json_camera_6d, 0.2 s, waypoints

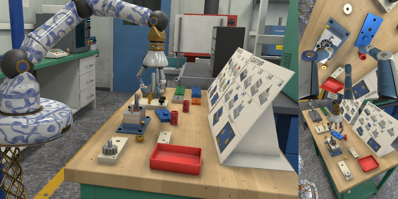R 17 -36 1075, -6 96 26, 100 6 0, 57, tips 0 -37 147, 31 18 146, -32 18 147. Base. Camera 1210, 4 -97 -25
{"arm": {"position": [0.017, -0.036, 1.075], "rotation": [0.016, -0.259, 0.966, 0.998, 0.058, 0.000], "gripper": 0.057, "thumb": [0.000, -0.037, 0.147], "index": [0.031, 0.018, 0.146], "middle": [-0.032, 0.018, 0.147]}, "base": [0.000, 0.000, 0.000]}

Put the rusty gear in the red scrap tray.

{"arm": {"position": [-0.008, -0.036, 1.048], "rotation": [0.067, -0.250, 0.966, 0.996, 0.074, -0.050], "gripper": 0.041, "thumb": [0.000, -0.029, 0.147], "index": [0.025, 0.014, 0.146], "middle": [-0.025, 0.014, 0.146]}, "base": [0.000, 0.000, 0.000]}
